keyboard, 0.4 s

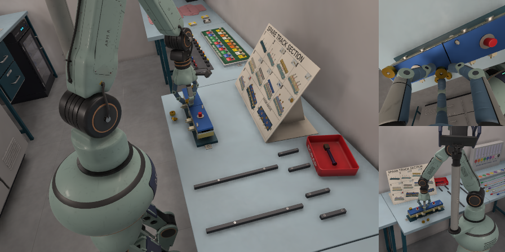R -80 588 880, 0 100 -1, -67 0 -75, 30, tips 0 -23 147, 20 12 147, -20 12 147. Base. Camera 677, -8 63 77, 99 13 0

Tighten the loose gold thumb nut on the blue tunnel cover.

> e6 x23 thumb 0 4 -1 index -6 -3 -1 middle 5 -3 -1
